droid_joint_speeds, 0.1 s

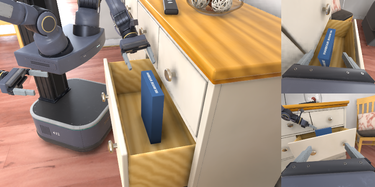R joints 104 40 0 119 61 90 1, 195 -427 261, 96 28 -8, 28 -96 -5, 110. L joints -58 61 -31 99 147 21 31, 527 -184 286, 59 -56 -59, -72 -68 -8, 95. Torso joints 284. Camera 826 -985 737, -29 76 -58, 94 35 0

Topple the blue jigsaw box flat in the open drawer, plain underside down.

[0.00, -0.01, 0.00, 0.00, 0.00, 0.00, 0.01, 0.00, 0.00, 0.00, -0.02, 0.01, -0.04, 0.02, 0.04, 0.14, -0.004]
